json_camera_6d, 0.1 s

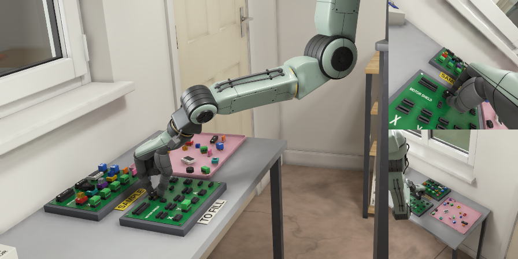R -97 147 1254, 4 93 36, -87 -14 47, 1, tips 20 41 148, 22 70 150, 8 54 76, -13 51 68. Camera 576, -9 -94 -32
{"arm": {"position": [-0.097, 0.147, 1.254], "rotation": [-0.485, 0.330, -0.810, -0.873, -0.140, 0.466], "gripper": 0.001, "thumb": [0.020, 0.041, 0.148], "index": [0.022, 0.070, 0.150], "middle": [0.008, 0.054, 0.076], "ring": [-0.013, 0.051, 0.068]}}

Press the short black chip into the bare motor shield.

{"arm": {"position": [-0.099, 0.142, 1.251], "rotation": [-0.486, 0.330, -0.809, -0.873, -0.142, 0.467], "gripper": 0.000, "thumb": [0.023, 0.058, 0.143], "index": [0.024, 0.054, 0.144], "middle": [0.008, 0.054, 0.076], "ring": [-0.013, 0.051, 0.068]}}
